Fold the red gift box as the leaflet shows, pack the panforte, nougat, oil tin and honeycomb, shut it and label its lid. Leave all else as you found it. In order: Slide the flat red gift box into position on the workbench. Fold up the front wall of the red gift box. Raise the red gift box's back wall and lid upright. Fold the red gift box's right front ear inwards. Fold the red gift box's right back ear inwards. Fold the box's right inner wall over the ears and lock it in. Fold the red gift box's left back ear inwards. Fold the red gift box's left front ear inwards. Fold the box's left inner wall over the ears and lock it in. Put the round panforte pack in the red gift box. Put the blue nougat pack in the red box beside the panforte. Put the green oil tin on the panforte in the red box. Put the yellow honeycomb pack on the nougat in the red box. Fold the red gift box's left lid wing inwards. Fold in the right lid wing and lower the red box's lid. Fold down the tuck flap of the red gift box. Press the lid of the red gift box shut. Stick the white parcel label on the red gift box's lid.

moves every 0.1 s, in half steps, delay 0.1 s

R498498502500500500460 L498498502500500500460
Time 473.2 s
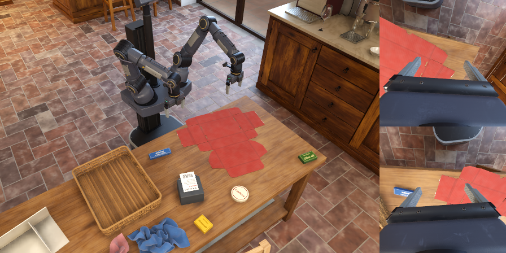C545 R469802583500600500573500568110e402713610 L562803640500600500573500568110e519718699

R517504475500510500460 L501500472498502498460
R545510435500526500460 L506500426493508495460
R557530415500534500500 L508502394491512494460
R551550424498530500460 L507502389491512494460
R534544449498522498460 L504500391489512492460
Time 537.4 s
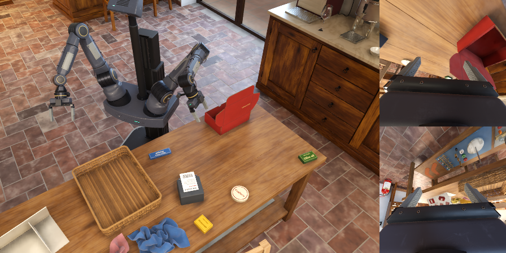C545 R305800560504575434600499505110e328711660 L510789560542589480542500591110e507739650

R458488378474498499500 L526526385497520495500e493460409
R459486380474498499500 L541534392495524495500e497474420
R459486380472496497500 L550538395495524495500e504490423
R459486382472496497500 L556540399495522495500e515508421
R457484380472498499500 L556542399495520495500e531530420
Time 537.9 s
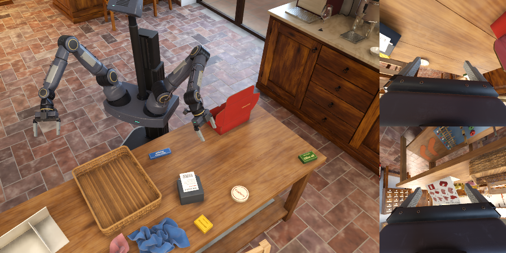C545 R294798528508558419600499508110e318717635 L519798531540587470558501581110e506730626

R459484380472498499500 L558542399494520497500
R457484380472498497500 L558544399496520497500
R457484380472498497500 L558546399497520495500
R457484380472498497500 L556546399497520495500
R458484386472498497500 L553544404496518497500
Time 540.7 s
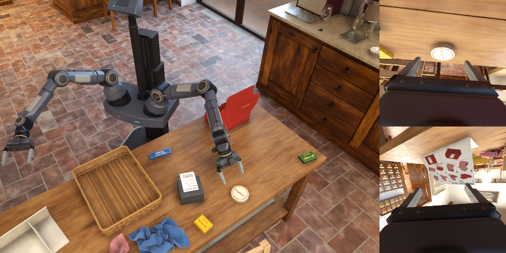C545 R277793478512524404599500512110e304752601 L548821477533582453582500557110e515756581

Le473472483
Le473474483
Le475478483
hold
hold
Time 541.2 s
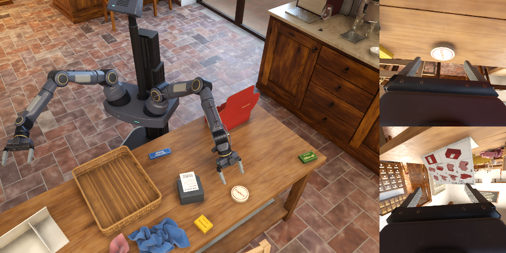C545 R277793478512524404599500512110e304752601 L548821478533582453582500557110e507748577

hold
R517502552510500502500e508450532 L502504488500482500500
R533508604520502502500 L505512474500464500496
R539506625524504501500 L510520469500462500500
R539512625526504501500 L516528470500468498500
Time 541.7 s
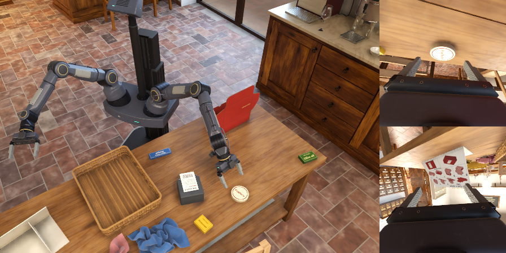C545 R282794492511533406599499511110e305742609 L549823474540582459572501570110e505751572

R539512625528502503500 L519538473500482498500e503570460
R541514626528502501500 L522544478e513574476
R541512626526502501500 L523542484e514568482
R540512623526502501500 L519532487498500500496e507554485
R539512625528502501500 L516528489e503550482
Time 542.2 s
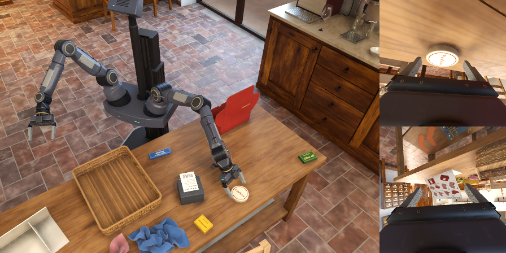C545 R293797525507555417600499508110e314721631 L555834467544582464563500577102e506769563

R540512623526502501500 L514524490500500500496e496544487
R539510625526502503500 L507514495e498530491
R539510627526502503500 L500502500500500500496
R536510621526504501500 L500496502
R535512618526504501500 L500496502498500500496
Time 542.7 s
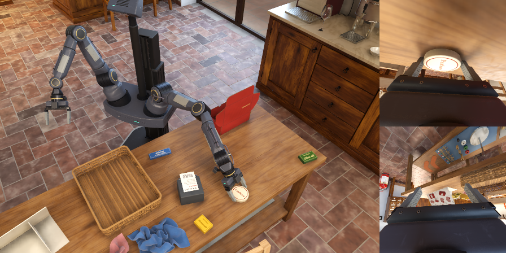C545 R303799555504571430600500506110e326711654 L557838465544582464563500577094e507778560

R537510619526502501500
R536510621526502501500 L500496502500500500496
R521506583518504501500
R506502534508502501500
hold
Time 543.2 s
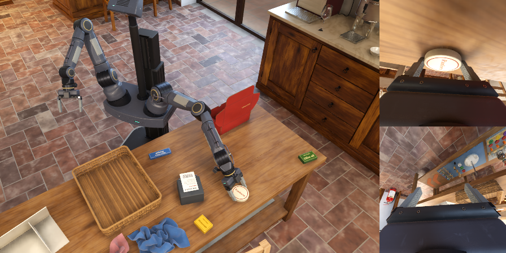C545 R312802583502584446600500503110e328715682 L557838465544582464563500577091e506778560

L498496502500500498506
hold
hold
L498474502
L497448504500502500500e506486511
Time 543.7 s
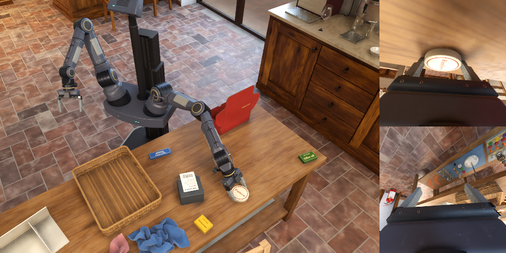C545 R313802584501585447600500503110e328715682 L557838465545582464563499578090e506778560

L491418515498504500500e521468528
L486406530
L472428552498504500500
L460464572500506502500
L453484587
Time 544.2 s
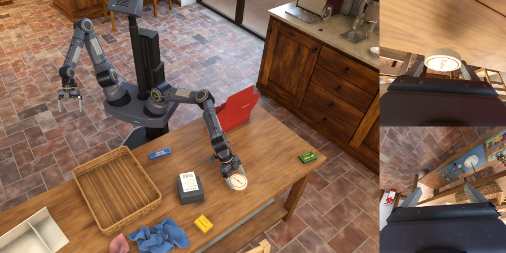C545 R313802584502585447600500503110e328715682 L553820473544581462566500575090e512765570

L445486599500504500500
L436486612502506500500
L436486614502506502500
L438488613
L439488611500504500500
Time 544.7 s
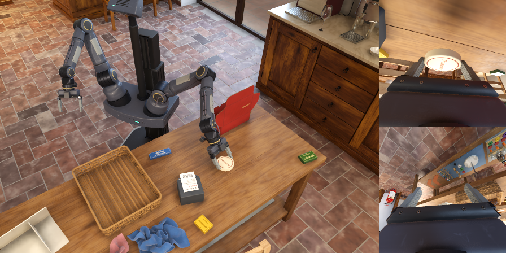C545 R313802584501585447600500503110e328715682 L537816501542582460569500572090e513743595

L439486607500504500500e424406567
L445488599502504502500e397406548
L448488592502504502500e372408529
L458492571e368426500
L467498555502502502500e365444473
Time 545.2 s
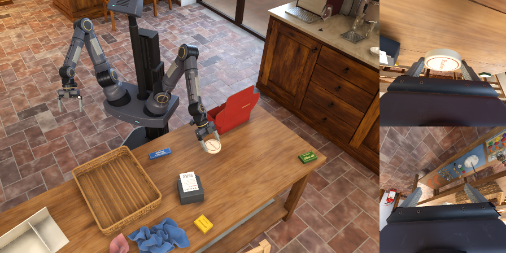C545 R312802584501585447600500503110e328715682 L522813527540582459572500569090e489718611

R500500502 L475496544e382466470
L480492541498502500500
L478488541
L480492539
L483494537500502500500
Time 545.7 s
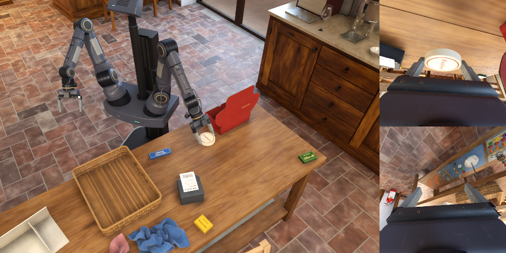C545 R312802584501585447600500503110e328715682 L515812539539582458573500568090e462708608

L484494534
L482496533e468496518
L484496534e461496513
L483496535500502498500e455496510
L483496535e451498503
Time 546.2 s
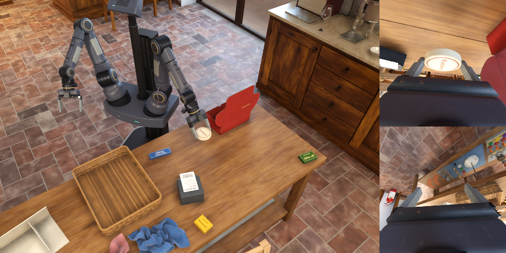C545 R312802584502585447600500503110e328715682 L510811548539582457574500567090e453707614

L485496534502502500500e446500496
L488494532e443504489
L488494532500502500500e438506482
L487496534500504500500e437510476
L488496532e437514470
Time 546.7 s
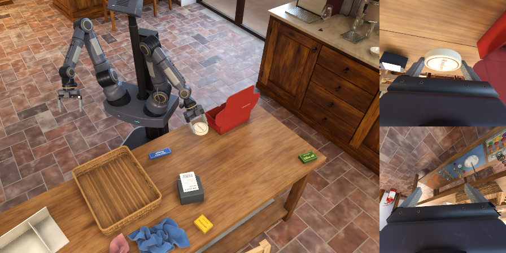C545 R312802584501585447600500503110e328714682 L507810557538582457575500566090e438707612

L488494532500502500500e436518463
L493494537500502500500e438524441
L507496550500502500500e450538399
L519496561500504500500e476554359
L525496562e516560352
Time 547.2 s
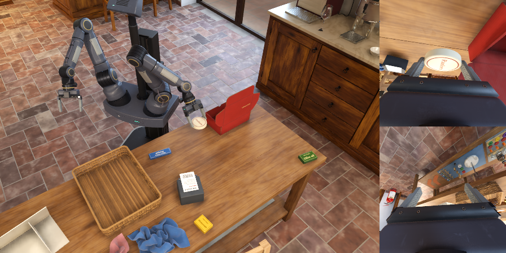C545 R312802584502585447600500503110e328714682 L505809567537582457576500565090e422713597

L548496568500504500500e579540381
L580498572e640508435
L602498572500504500500e665492480
L607498569500504500500e657490519
L605502567500504500500e631474571
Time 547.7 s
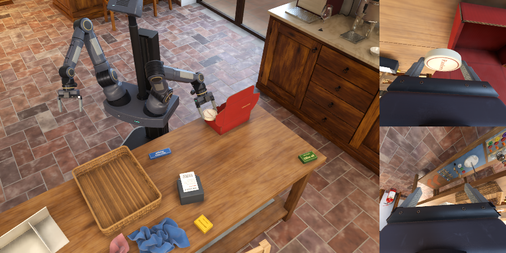C545 R312802584502585447600500503110e328714682 L525808586535582455579500561090e447720572

L602506566500504500500
L577528553
L547558533
L522578514500498498500
L507584503e557516663
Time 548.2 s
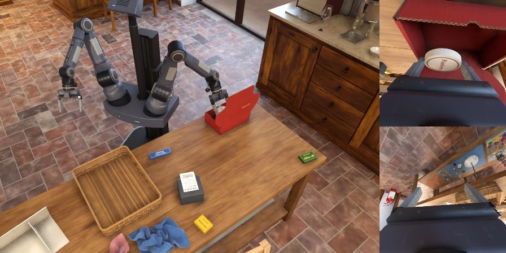C545 R312802584502585447600500503110e328715682 L545817599534582453581501559090e474712606

L500578500e557532621
L496566499e549534585
L496548501
L496536499502500500515
L498522500
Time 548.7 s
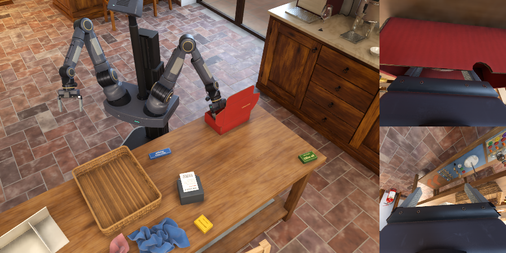C545 R312802584502585447600500503110e328714682 L545834599534582453581500559090e487719638

hold
hold
hold
L498500500
hold
hold
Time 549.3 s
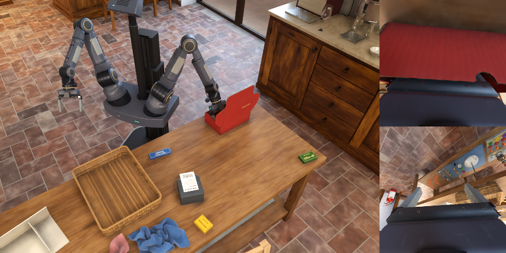C545 R312802584501585447600500503110e328714682 L545837599534582454581500559105e490721641

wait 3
L500500498
hold
hold
L499450506
L494406509
L481404503e421450337
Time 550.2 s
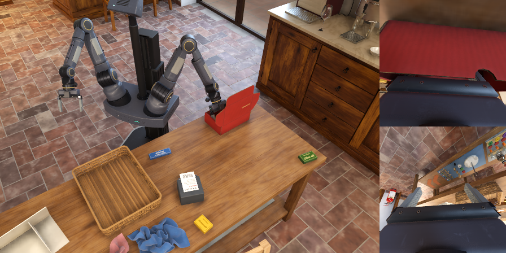C545 R313802585501585447600500503110e328714682 L545833600534582453581500559105e486718636

L476422498e439484318
L468436486502508498496e451510316
L451462466509528498500e460524356
L432486453515542497500
L412500439517550495500
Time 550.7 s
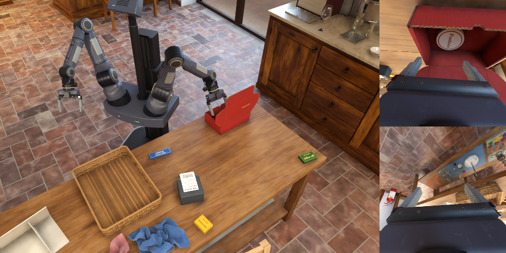C545 R312802584501585447600500503110e328714682 L537814597531583454585497552105e470714591

L401504431520554494496
L398506428520554494500
L399506430519552495496
L399506430519552495500
L399506432519552495496
